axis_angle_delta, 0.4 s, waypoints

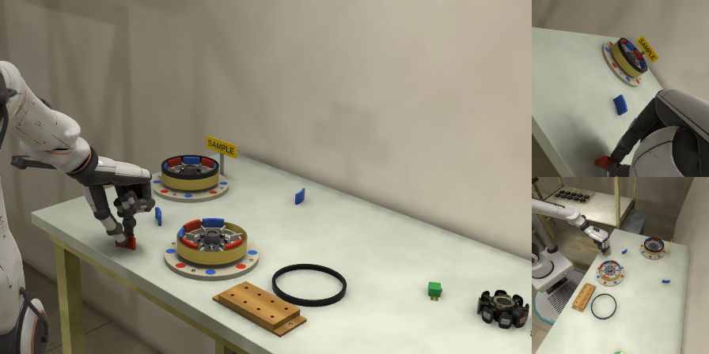R 341 375 891, 20 -11 -97, 78 62 8, 0, tips 22 56 176, 23 79 178, 9 63 98, -14 57 87, -30 57 78. Base. Camera 12 -907 1544, 41 83 -37, 90 -43 4

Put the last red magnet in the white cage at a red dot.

position: 2.7 -0.9 5.6; rotation: -0.03 0.09 -1.00 2.8; thumb: 0.1 1.0 -0.3; index: 0.1 -0.9 -0.4; middle: 0.0 0.0 -0.6; ring: 0.0 0.2 -0.6; little: 0.0 0.2 -0.5
base: 0.0 0.0 0.0
